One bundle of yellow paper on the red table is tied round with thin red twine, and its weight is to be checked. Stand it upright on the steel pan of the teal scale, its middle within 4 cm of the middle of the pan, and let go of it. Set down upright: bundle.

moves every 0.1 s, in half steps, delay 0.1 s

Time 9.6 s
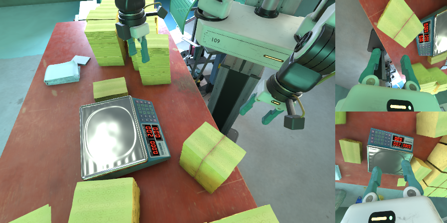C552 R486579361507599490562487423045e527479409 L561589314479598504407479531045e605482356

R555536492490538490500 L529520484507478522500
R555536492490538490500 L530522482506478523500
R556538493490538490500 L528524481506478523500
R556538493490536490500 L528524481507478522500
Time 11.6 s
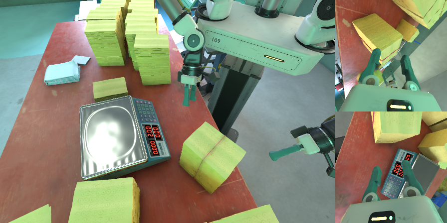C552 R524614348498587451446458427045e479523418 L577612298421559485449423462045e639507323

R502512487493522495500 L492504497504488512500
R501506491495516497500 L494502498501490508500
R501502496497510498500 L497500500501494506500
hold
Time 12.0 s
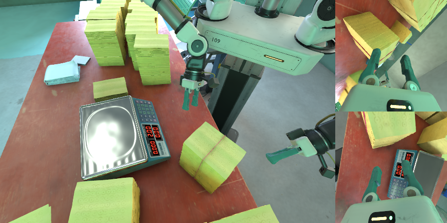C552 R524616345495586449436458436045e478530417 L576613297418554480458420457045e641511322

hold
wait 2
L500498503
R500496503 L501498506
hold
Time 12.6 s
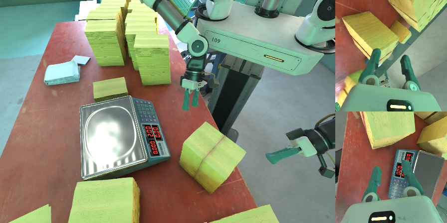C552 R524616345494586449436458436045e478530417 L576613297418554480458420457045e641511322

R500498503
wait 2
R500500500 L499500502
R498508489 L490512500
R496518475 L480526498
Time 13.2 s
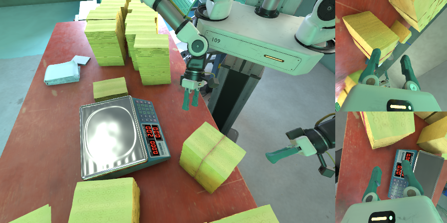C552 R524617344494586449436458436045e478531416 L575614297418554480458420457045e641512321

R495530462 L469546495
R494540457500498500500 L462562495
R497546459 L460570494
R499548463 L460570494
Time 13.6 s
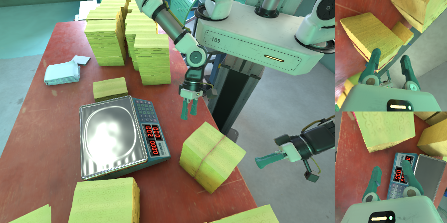C552 R522624337495586449436458436045e478537408 L568624296418554481458420457045e638525315

R502546470 L465558495
R503538478e506542477 L472542495e485530490
R504526483 L480528498e479528492
R504518488 L484518498e482518495
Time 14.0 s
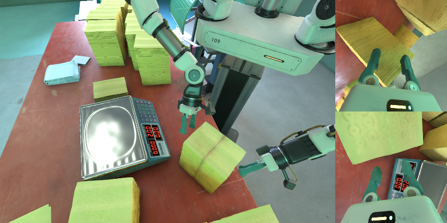C552 R523633330495586449436458436045e479546403 L561636294418554481458420457045e633536312

R502510494 L490506500e492512497
hold
L502498501
hold
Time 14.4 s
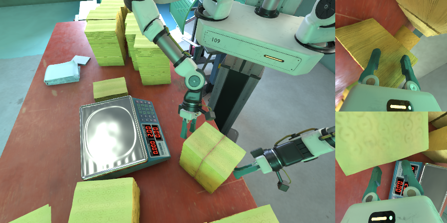C552 R523635329495586449436458436045e480547402 L559637294418554480458420457045e632537311

hold
R503498500 L498498503
R506498495 L494498508
R510498492 L492498511
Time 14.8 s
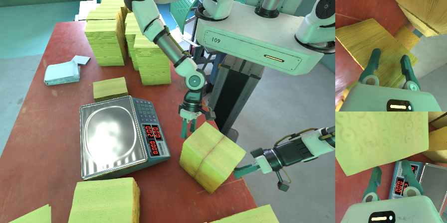C552 R524635328495586449436458436045e480547401 L559637295418554480458420457045e632537311

R513498492 L489498512
R513496492 L489494512
R510492492 L486490512
R513482492 L484478516
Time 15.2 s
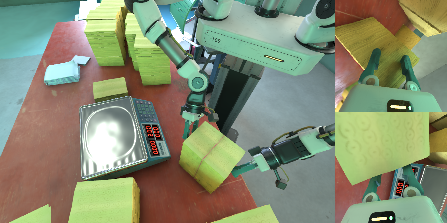C552 R525635327494586450436458436045e481547399 L558637295419555479457420457045e631537311

R516470492 L484466516
R516460492 L485460518
R516456492 L485456518
R516458492 L483458517
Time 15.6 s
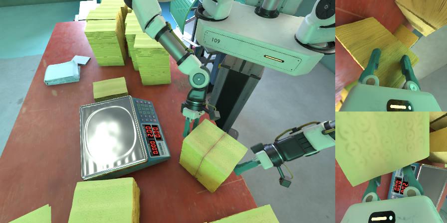C552 R525628327493587450436458435045e481542399 L558629295419555478457420457045e632530312

R516466492 L481466516
R516478492 L481478516
hold
hold
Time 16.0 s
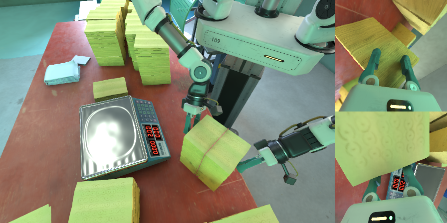C552 R525625327493587450436458436045e481538400 L558626295419555478457420457045e632526313

R516494492
hold
R516492492 L483492517
R516480492 L483478517
R516462492 L483462517
R516442492 L483442517
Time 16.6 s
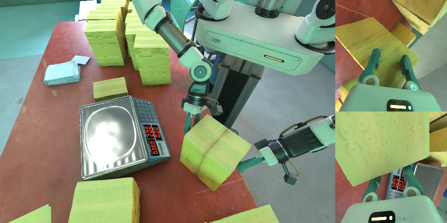C552 R525623327493587450436458436045e481536400 L558624295419555478457420457045e632523314

R512428494 L479426519
R491420499e501448533 L458418524
R467422506 L434422532
R439444513 L406444539
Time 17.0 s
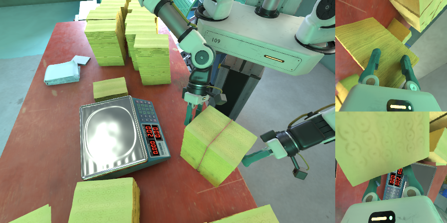C552 R522608328493587451436459435045e481523408 L555610296420555478457421457045e630511320

R419470519 L387466545
R409486519 L377484546
R407492520e503484558 L377490546e411510498
R412494521e504490549 L381492548e412512504
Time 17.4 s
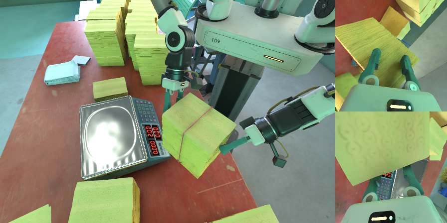C552 R502603333494587451436459435045e482515423 L535605301419555478457421457045e614509320

R413494522e506492541 L382490549e411512511
R411496523e502498536 L381490551e410514517
R412496521e496514537 L382490549
R410496520e491534540 L382492549e404512540
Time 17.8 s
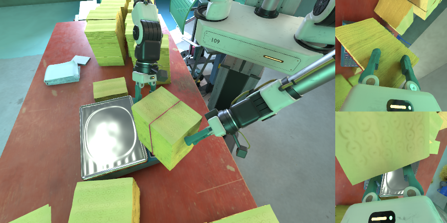C552 R480603340494587450436458435046e483515432 L513605308419555479457420457045e597512323

R413496519 L383492548e396508557
R410496520 L382490549e400510566
R410496520 L382490549e403516576
R412500521 L385494549500502503500e406526585
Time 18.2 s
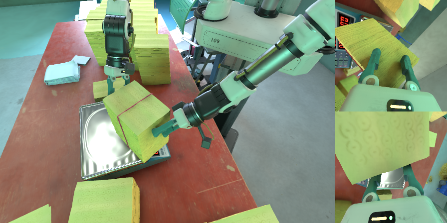C552 R458603346494587450436458436045e481524441 L491606314419555479457421457045e577514336

R414504518 L388496548e416536585
R425508516 L397498545e433546570
R440510512 L412500541e449550555
R458512504 L431502535e463548542
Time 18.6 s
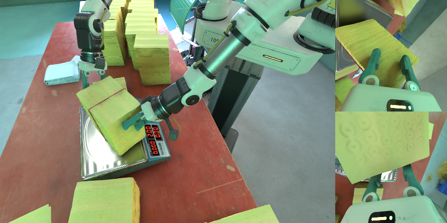C552 R438605352494586450436458436045e479535442 L471608320420556478457421456045e563522349

R476516500 L448504532e473544532
R491516496 L464506526e481538521
R505514493 L477506523e485532514
R512510489 L485504518e490524515
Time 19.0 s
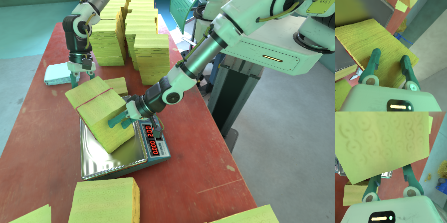C552 R430609354494586450436458436045e479539441 L463611322420556478457421457045e559529354

R516506487 L487498518e492518511
L490496518e494514505
R519502487 Le496512502
hold
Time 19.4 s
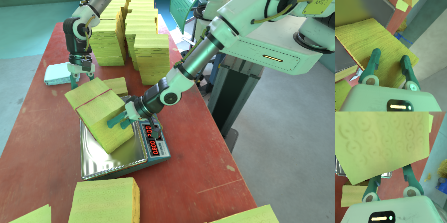C552 R430610355493586450436457436045e478540441 L463612323420555478457421457045e559530355

hold
hold
R512500494 L496498509
R503498500497496498527 L500498503502502504527e497508500
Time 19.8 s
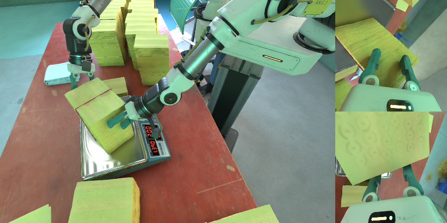C552 R430610355493586449436458436045e478541441 L463612323420555479457421457045e559530354

R493498510498496499500 L509498494
R487494522 L521496488
R489488536 L537490489
R497480549 L551480497
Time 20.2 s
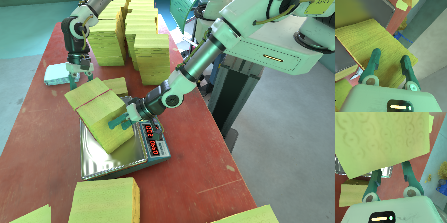C552 R427609359495586449436458435045e479542443 L466612321419554480458420457067e560527353

R510470566 L565470512
R522462577 L576462524
R530458582 L580458532
R532458579 L578458535
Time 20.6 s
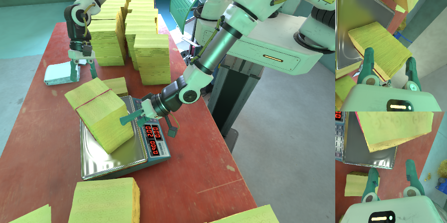C552 R430602374494586448437457436072e485537456 L481605325418554480458420457072e564513357

R529462570 L569464531
R526468557 L558470526
R522476545 L544476521
R517482531 L532482517
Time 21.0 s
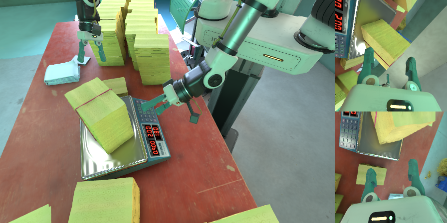C552 R435596386494586449437457436072e493533467 L493598331418554480458420457072e570502360

R510488517 L519490508
hold
hold
hold
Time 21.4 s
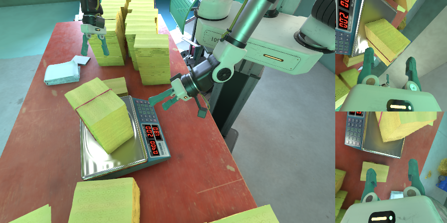C552 R436595388495586449437457435072e494532468 L495597332418554480458420457072e571501361

hold
L503496502
hold
R506496502
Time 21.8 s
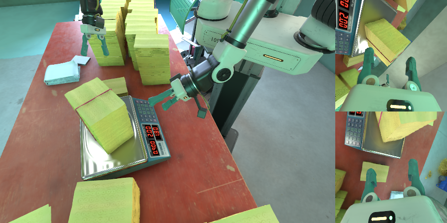C552 R436595388495586449437457435072e494532468 L495597332418554480458420457072e571500361

hold
hold
hold
hold
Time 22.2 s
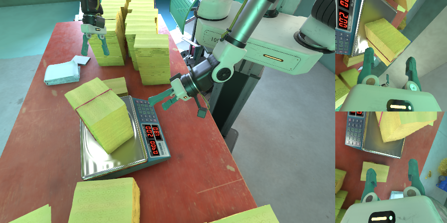C552 R436595388495586449437458435072e494532468 L495597332418554480458420457072e571500361

hold
hold
hold
hold
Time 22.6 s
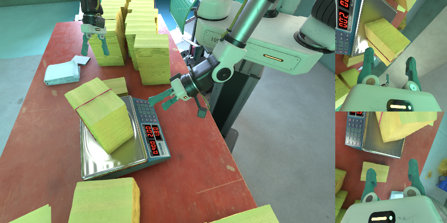C552 R436595388495586449437458435072e494532469 L495597332418554480458420457072e571500361

hold
hold
hold
hold
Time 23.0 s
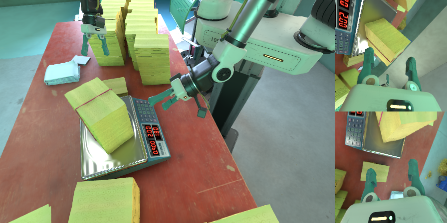C552 R436595388495586449437458435072e494532468 L495597332418554480458420457072e571500361

done
